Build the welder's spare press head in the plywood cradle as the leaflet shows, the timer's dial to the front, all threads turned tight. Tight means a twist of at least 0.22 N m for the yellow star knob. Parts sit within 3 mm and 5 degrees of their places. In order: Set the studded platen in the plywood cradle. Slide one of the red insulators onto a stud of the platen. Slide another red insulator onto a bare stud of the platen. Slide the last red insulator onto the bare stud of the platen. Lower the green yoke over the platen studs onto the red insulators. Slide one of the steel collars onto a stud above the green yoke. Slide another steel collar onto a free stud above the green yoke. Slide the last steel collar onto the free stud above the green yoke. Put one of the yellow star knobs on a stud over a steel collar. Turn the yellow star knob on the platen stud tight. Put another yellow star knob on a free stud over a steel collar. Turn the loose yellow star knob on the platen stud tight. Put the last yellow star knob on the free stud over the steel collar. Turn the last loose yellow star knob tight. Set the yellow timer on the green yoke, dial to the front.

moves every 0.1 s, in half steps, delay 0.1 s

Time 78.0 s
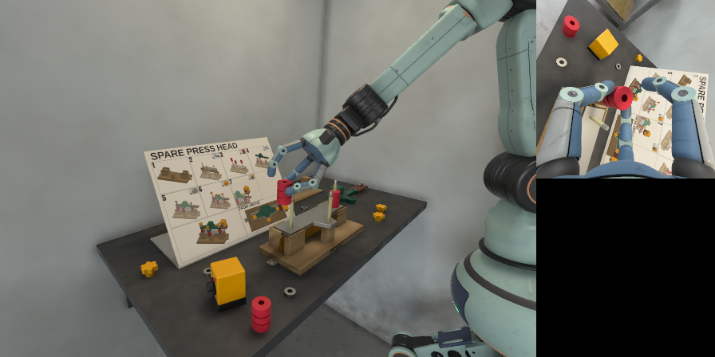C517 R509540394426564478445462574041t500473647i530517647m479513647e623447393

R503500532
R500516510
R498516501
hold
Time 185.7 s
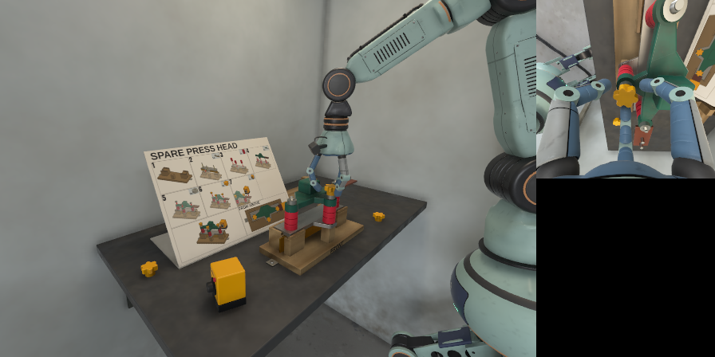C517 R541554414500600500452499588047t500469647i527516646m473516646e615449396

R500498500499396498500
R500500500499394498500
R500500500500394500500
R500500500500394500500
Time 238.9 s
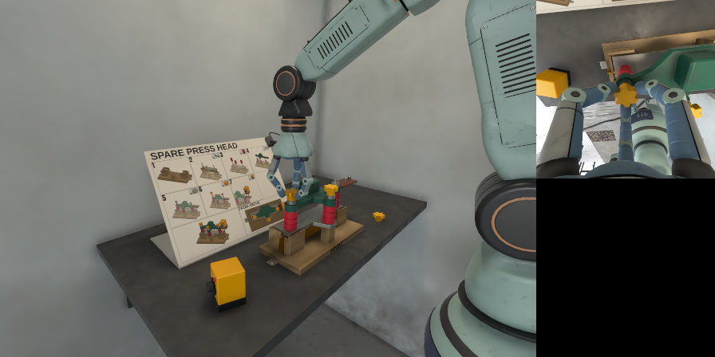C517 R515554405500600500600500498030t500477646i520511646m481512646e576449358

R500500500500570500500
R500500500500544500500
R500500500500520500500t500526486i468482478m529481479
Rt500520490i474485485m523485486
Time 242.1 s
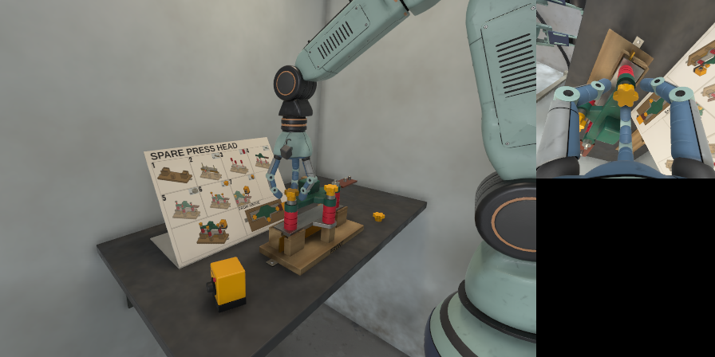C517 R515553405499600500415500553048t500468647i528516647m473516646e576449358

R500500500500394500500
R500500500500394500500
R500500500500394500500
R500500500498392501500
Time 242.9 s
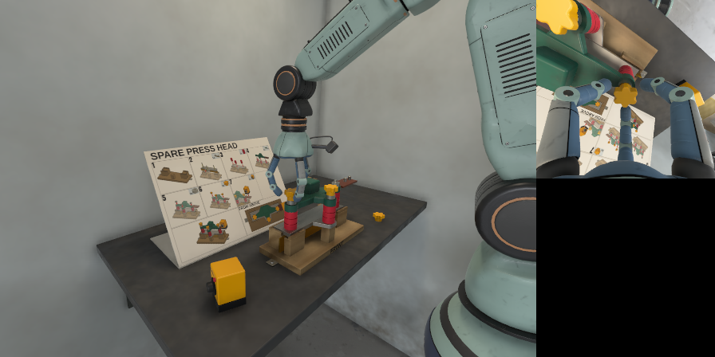C517 R515553405500600500447500415048t500468647i528516647m473516646e575450358

R500500500500454500500
R500500500500478500500
hold
hold
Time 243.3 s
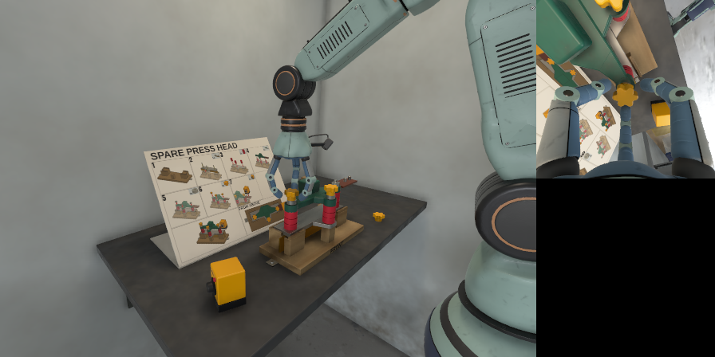C517 R515553405500600500475500403048t500468647i528516647m473516646e575450358

Rt500505500i495497500m504498500
hold
Rt500505500i495497500m504498500
Rt500505500i495497500m504498500
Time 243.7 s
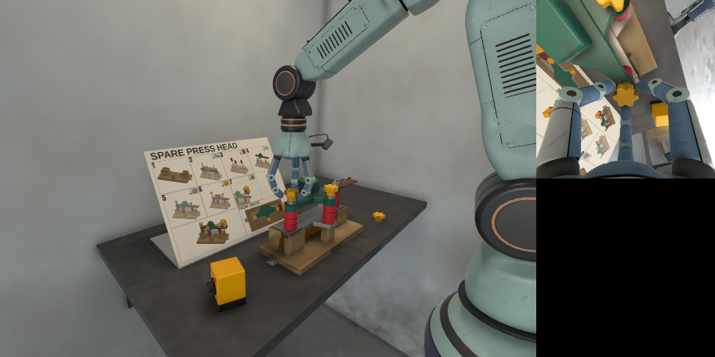C517 R515553405500600500474500403038t500473647i523513647m476514646e575450358

Rt500505500i495497500m504498500
Rt500505500i495497500m504498500
Rt500500499i497498499m504497500
Rt500506498i493496497m505496498
Rt500517492i479488488m518489490
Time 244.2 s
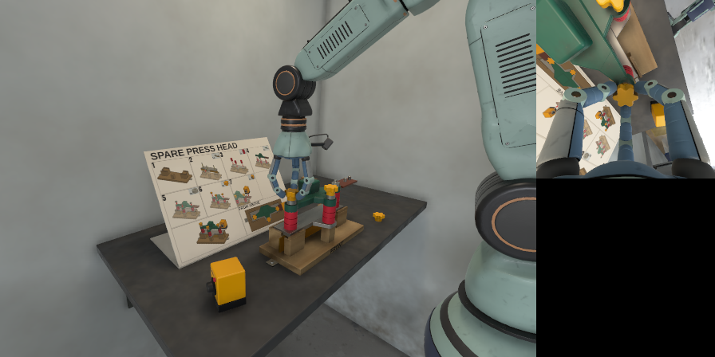C517 R515554405500600500474500403029t500477647i519511647m480511646e575450358

Rt500527486i469482478m530483480
Rt500523489i472484482m526485484
Rt500520490i475485484m523486486
R499498498500504500500
R499500498500528500500
R500500500500554500500
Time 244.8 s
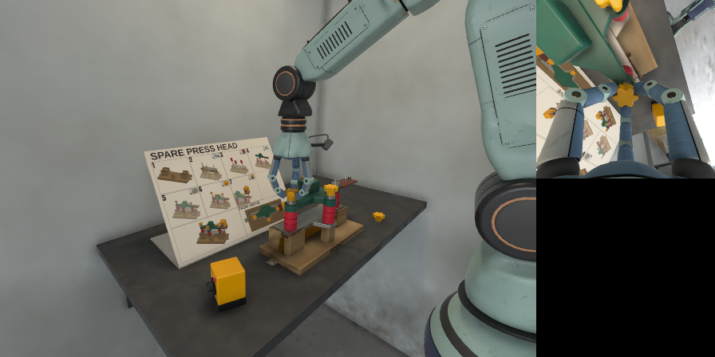C517 R515554405500600500466500406028t500478646i519510646m481511646e575450359

R500500500500582500500t500523488i472484481m526485483
R499500498500598500500t500522489i473484482m525485484
R500498500502606499500i473484483
R500498500502608499500t500524488i470483480m528484482
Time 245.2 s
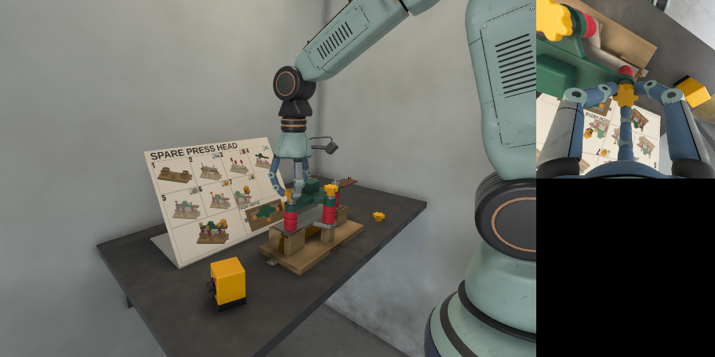C517 R515554405500600500414500449027t500478646i519510646m481512646e575450358

R500500500500608500500t500526485i467481476m530482478
R500500500500610500500t500528485i466481475m532481477
R500498500500610500500
R500498500502610499500
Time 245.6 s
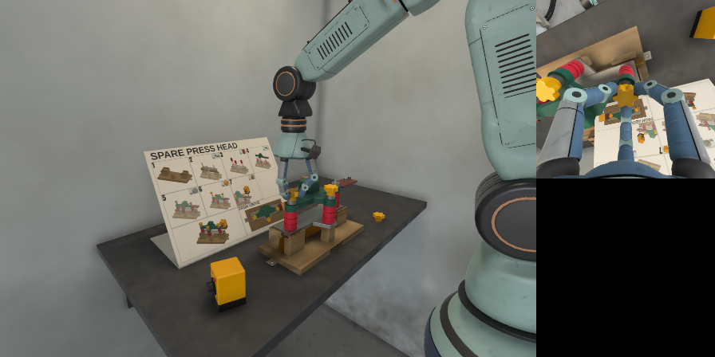C517 R515554405500600500404500528027t500479646i518511646m481512646e575450359

R500500500502608499500
R500498500500606500500
R500498500500608500500
R500500500502610499500
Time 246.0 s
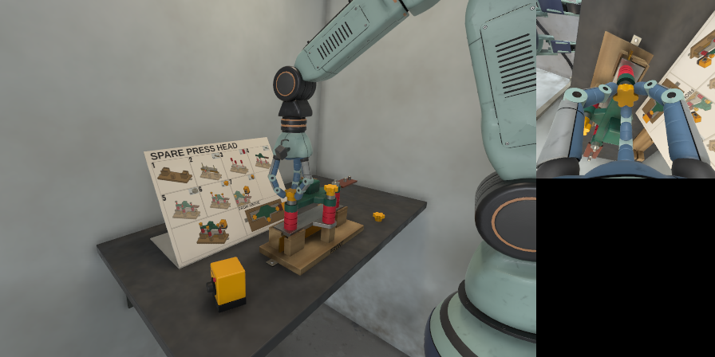C517 R515554405500600500454500589027t500479646i518511646m482512646e575450359

R500498500502608499500
R500498500500610500500t500522489i472484482m525483483
R500500500500610500500t500519491i474486485m522484486
R500500500502610499500t500522489i471485481m525482483
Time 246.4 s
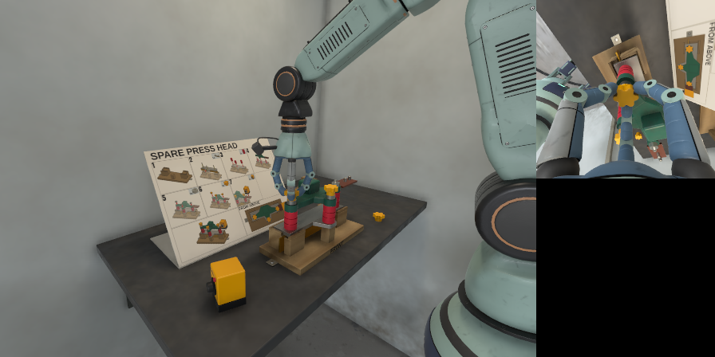C517 R515554405499600500532500595027t500479646i520509646m483513646e575450358

R500500500502610499500t500525487i467484478m527479480
R498500501500606500500t500528485i462485474m527477478
R497498503500588500500i460487474m524475478
R497498503500564500500t500527484i459490474m522473479
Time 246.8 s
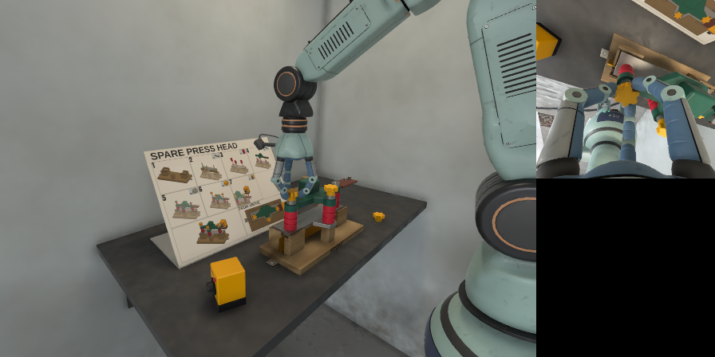C517 R515554405499600500587501549028t500479646i523505646m488516645e576449358

R498498504500538500500i458491474m521471479
Ri457493474m519469479
Rt501528484m519467478
Rt501528484i458495474m519466477
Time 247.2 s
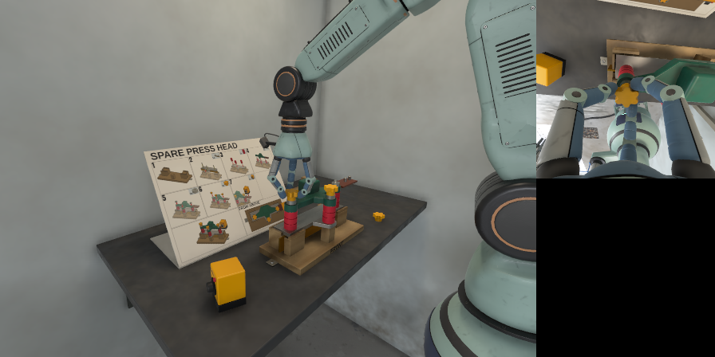C517 R514554405499600500594501535029t500478646i523503646m488518645e575449358

Rt501522489i465493480m517473483
Rt500508497i488497496m507492496
Rt500499500i501500500m499500500
Rt500497500i502502500m497501500
Rt500496500i504503500m496502500
R500500500t500493499i506508500m490501500
Rt500493499i503509500m489498501
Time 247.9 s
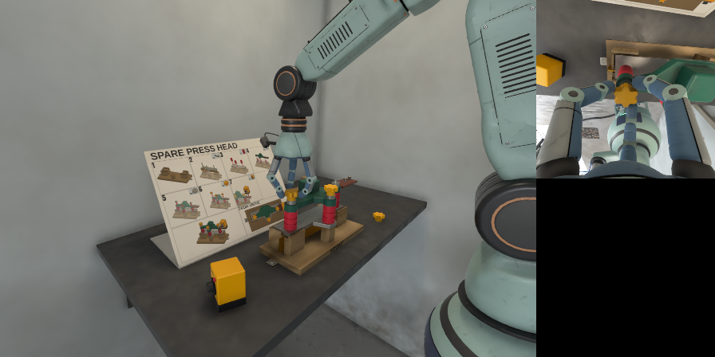C517 R514554405499600500594501534039t500472646i527507646m483520645e575449358

Rt500497500i500508500m491496501
hold
Rm498498501
hold
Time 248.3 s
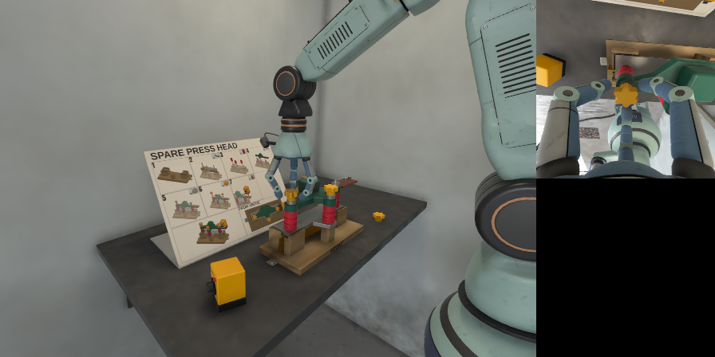C517 R514554405499600500594501534046t500469646i527514646m474516647e575449358

Ri500501500
R500496500m500499500
R503480500
R508462501500496500500
R532452505500484500500
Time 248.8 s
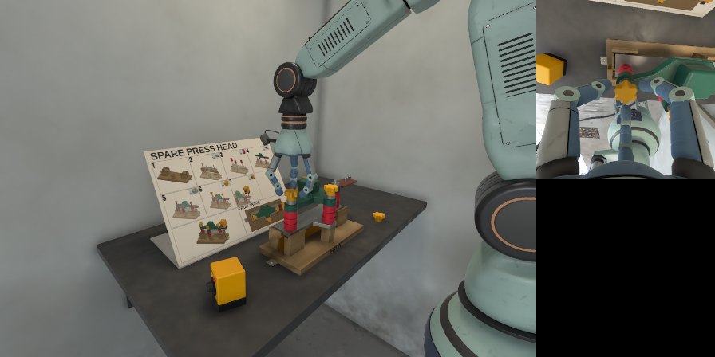C517 R515549405499600500594501535046t500469646i527515646m473516647e577449357

R559454509499470498500
R585466513500458500500
R599480520500450500500
R602494533500444500500
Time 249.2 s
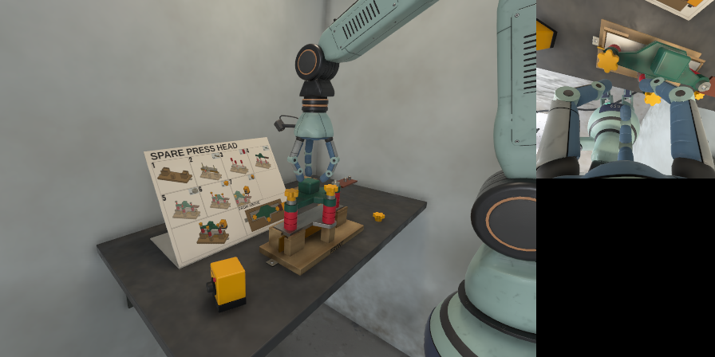C517 R532542408499600500580501561046t500469646i527515646m473516647e587446349

R599508545499440498500
R594516555500440497500
R588522560502440499500
R586526564500440500500
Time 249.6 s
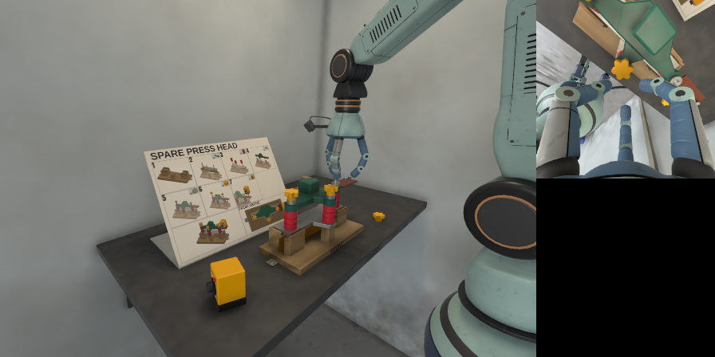C517 R553545420499600500545501589046t500469646i527515646m473515647e586446347

R583528569502442499500
R580532572502442499500
R580534572502442499500
R577534572502442499500
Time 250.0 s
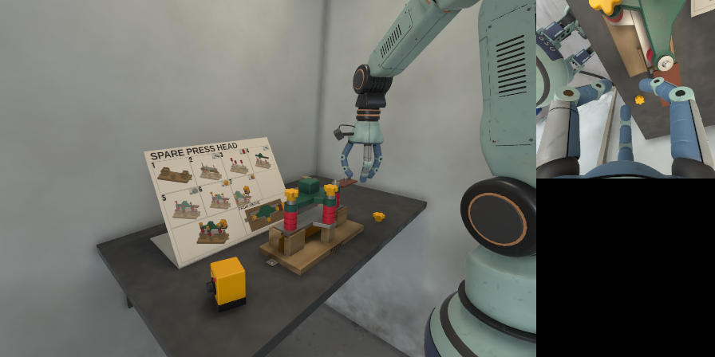C517 R570551435499600499503501600046t500469646i527515646m473515647e582448358

R577534572502442499500
R574538571502444499500
R574548571502446499500
R565564560502452499500
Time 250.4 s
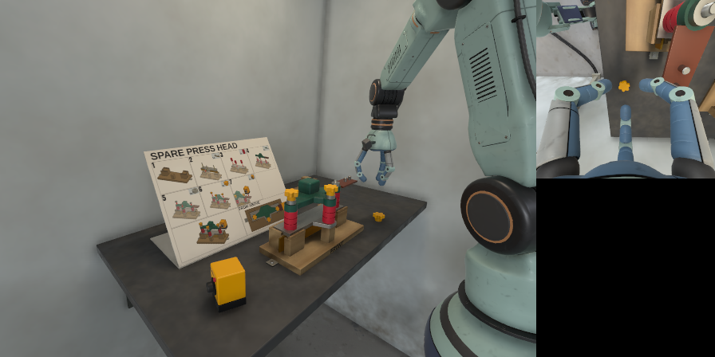C517 R587559450499600499462500592046t500469646i527515646m473515647e583452375

R552576548502462499500
R534580532502474499500
R518576519502486499500
R506558508
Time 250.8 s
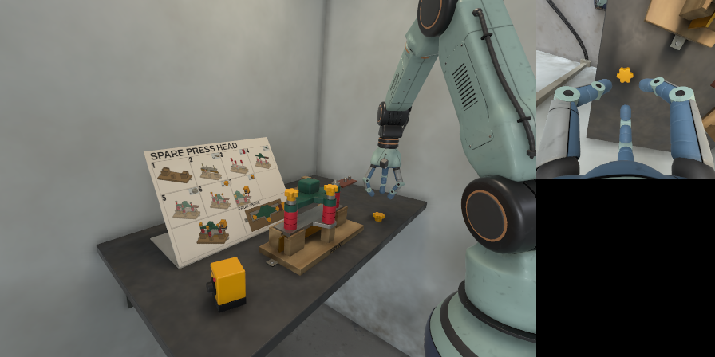C517 R595575457500600499443500582046t500469646i527515646m473515647e585458390

R501540502
R500520500500500500500
R500508500
hold
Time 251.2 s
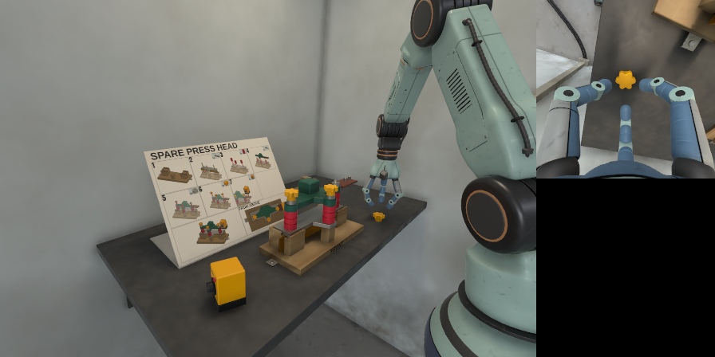C517 R595581458500600499443500582046t500469646i527515646m473515647e586460394

hold
hold
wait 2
R499516498
R497530497
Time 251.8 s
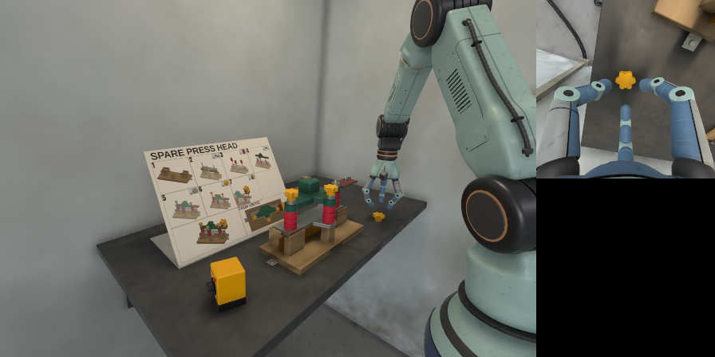C517 R595582457500600500443500582046t500469646i527515646m473515647e585461394

R497538497502502499500
R499538498
R500532500
R500522500
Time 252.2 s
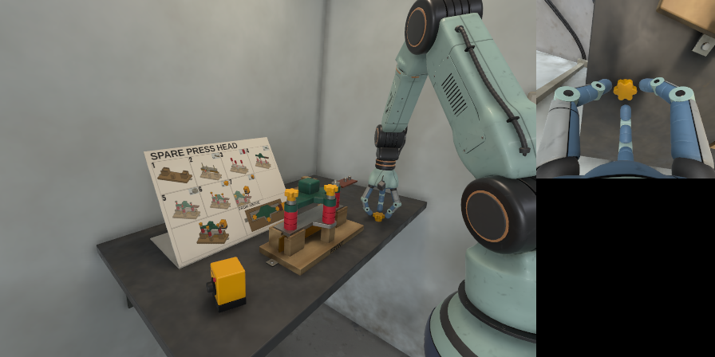C517 R595590457500600500444500583046t500469646i527515646m473515647e585464398

R502512499
hold
R500500500
hold
Rt500505500i496498500m505497500
hold
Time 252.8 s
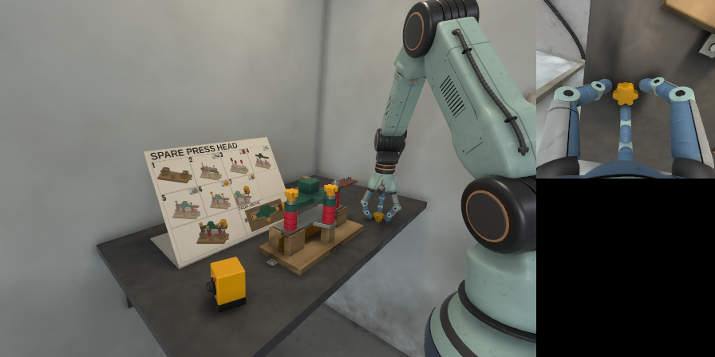C517 R595592457500600500444500583045t500469646i527515646m474515647e585464399

Rt500505500i496498500m505497500
Rt500505500i496498500m505497499
Rt500504500i496498500m505497499
Rt500505500i496498500m504497500
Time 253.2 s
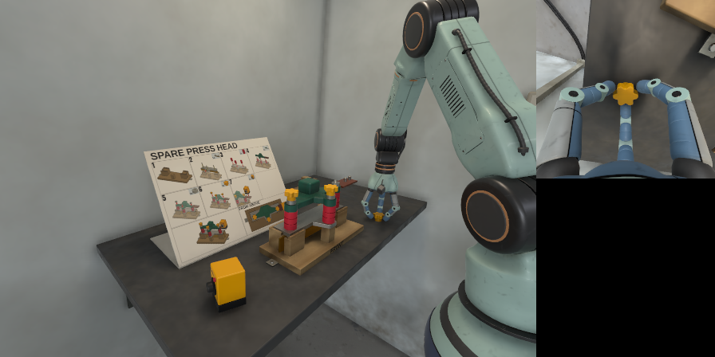C517 R595592457500600500444500583033t500476646i522513646m480512647e585464399

Rt500504498i495497498m505497498
Rt500515493i481489490m519489489
Rt500524487i470483480m530483479
Rt500527484i467481476m533481475
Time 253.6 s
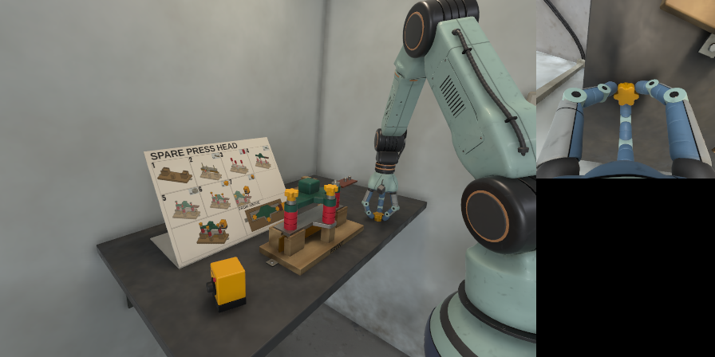C517 R595592457500600500444500583028t500478646i520512646m482511646e585464399

R500498500t500526485i468482477m532481476
R500484500500498500500
R499468498500494500500t500525486
R499450496500476500500i468481477
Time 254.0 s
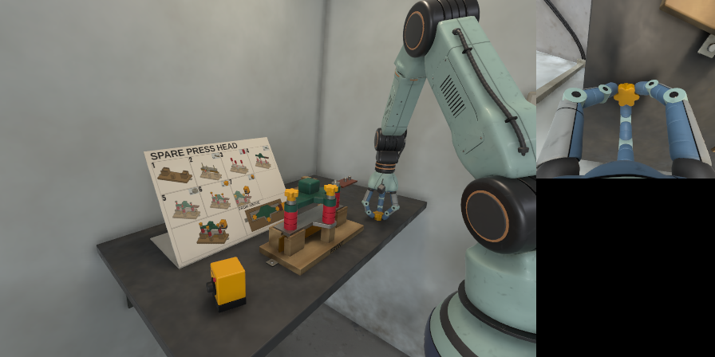C517 R595589457500600500443500582027t500479645i520512645m482511646e585463397

R501438494498456501500
R499434493498438501500
R498436491500426500500
R494440489500422500500
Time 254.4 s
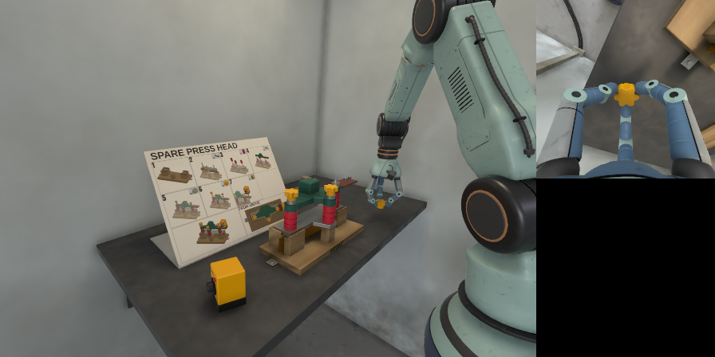C517 R595576456500600500417500556027t500479645i520512645m482511646e585457388

R489440486498420501500
R479444487498420501500
R467446485500418500500
R456448484500418500500
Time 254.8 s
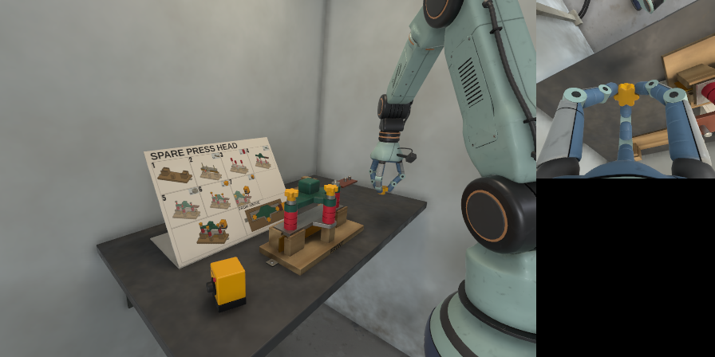C517 R591563453500600500400500499027t500479645i520512645m482511646e584453378

R448450483500420500500
R440454484498420501500
R432454483498420501500
R425456481498422501500
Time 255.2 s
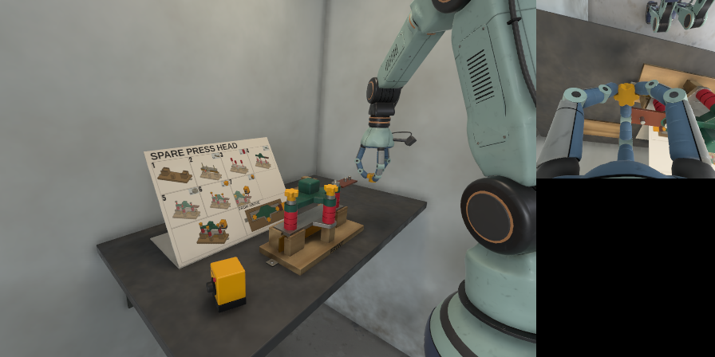C517 R579553449500600500419500442027t500479645i520512645m482511646e582451370

R421456479498420501500
R419458481498420501500
R422460481498422501500
R432472483498432501500
